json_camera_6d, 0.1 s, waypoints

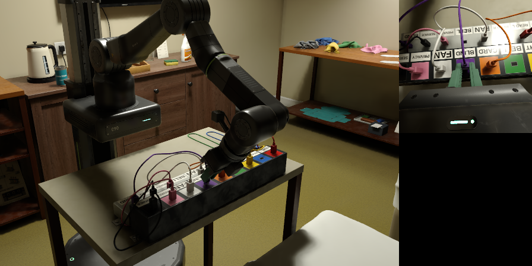R 24 109 968, -41 56 72, 75 -25 62, 15. Base. Camera 566, 0 -93 -38
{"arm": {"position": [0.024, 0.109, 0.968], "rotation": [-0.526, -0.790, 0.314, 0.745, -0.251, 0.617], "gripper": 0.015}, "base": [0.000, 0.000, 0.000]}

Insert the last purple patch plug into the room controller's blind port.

{"arm": {"position": [0.024, 0.122, 0.975], "rotation": [-0.528, -0.788, 0.317, 0.745, -0.250, 0.619], "gripper": 0.000}, "base": [0.000, 0.001, 0.000]}
